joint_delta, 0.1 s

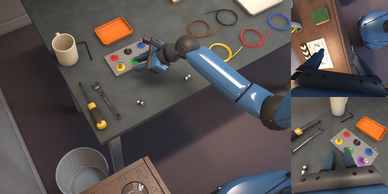R joints 83 11 86 22 -57 135, 215 -767 56, 39 -59 -71, -73 -67 15, 29. L joints -37 16 107 3 -110 93, 451 -77 150, 14 -17 -97, -80 56 -22, 94. Torso joints 760. Camera 624 -273 989, -32 -35 -88, -76 65 2

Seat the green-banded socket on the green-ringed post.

R500504526451411477500
